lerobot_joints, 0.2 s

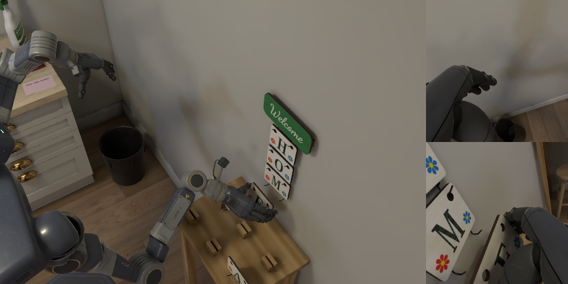R joints 24 39 -35 80 -34 -80 130, 657 -370 158, 82 -17 -54, -21 -98 -1, 96, tips 15 -12 122, 21 111 120, 4 108 123, -12 110 120, -27 102 103. L joints 38 105 -43 98 78 -115 54, 455 158 425, 0 0 -100, -100 0 0, 96, tips 15 12 123, 21 -106 124, 4 -106 125, -13 -107 122, -28 -104 102. Torso joints 518. Base. Camera -23 -852 1428, 44 46 -77, 72 -70 0
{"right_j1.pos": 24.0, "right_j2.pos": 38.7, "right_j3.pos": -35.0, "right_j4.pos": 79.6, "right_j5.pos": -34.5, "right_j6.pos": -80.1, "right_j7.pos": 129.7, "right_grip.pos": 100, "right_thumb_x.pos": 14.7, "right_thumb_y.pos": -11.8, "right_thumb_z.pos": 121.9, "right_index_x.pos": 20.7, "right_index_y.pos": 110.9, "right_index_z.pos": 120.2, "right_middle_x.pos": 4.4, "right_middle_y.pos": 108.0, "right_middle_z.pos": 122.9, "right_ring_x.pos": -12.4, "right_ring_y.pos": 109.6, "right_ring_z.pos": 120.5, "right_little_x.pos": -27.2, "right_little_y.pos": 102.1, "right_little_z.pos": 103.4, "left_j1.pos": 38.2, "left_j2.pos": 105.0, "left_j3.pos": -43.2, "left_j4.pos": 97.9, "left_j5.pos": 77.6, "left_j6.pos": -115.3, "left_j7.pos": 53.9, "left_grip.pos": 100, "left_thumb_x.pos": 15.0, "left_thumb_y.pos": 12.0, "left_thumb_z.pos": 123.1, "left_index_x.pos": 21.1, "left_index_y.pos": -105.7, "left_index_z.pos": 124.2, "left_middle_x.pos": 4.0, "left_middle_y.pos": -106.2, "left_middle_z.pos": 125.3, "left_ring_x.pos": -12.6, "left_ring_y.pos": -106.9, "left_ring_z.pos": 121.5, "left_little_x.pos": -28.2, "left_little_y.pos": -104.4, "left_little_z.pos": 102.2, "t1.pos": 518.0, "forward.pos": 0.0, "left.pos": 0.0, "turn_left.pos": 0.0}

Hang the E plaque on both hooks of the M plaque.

{"right_j1.pos": 23.4, "right_j2.pos": 40.1, "right_j3.pos": -34.5, "right_j4.pos": 77.2, "right_j5.pos": -33.9, "right_j6.pos": -79.5, "right_j7.pos": 129.6, "right_grip.pos": 95, "right_thumb_x.pos": 13.6, "right_thumb_y.pos": -2.0, "right_thumb_z.pos": 123.7, "right_index_x.pos": 20.8, "right_index_y.pos": 102.7, "right_index_z.pos": 123.1, "right_middle_x.pos": 4.3, "right_middle_y.pos": 106.6, "right_middle_z.pos": 123.1, "right_ring_x.pos": -12.2, "right_ring_y.pos": 107.2, "right_ring_z.pos": 121.0, "right_little_x.pos": -27.9, "right_little_y.pos": 104.6, "right_little_z.pos": 101.4, "left_j1.pos": 38.2, "left_j2.pos": 105.0, "left_j3.pos": -43.2, "left_j4.pos": 98.0, "left_j5.pos": 77.6, "left_j6.pos": -115.3, "left_j7.pos": 53.9, "left_grip.pos": 100, "left_thumb_x.pos": 15.0, "left_thumb_y.pos": 11.9, "left_thumb_z.pos": 123.1, "left_index_x.pos": 21.1, "left_index_y.pos": -105.6, "left_index_z.pos": 124.2, "left_middle_x.pos": 4.0, "left_middle_y.pos": -106.2, "left_middle_z.pos": 125.3, "left_ring_x.pos": -12.6, "left_ring_y.pos": -106.9, "left_ring_z.pos": 121.5, "left_little_x.pos": -28.2, "left_little_y.pos": -104.3, "left_little_z.pos": 102.2, "t1.pos": 517.9, "forward.pos": 0.1, "left.pos": 0.0, "turn_left.pos": 0.0}
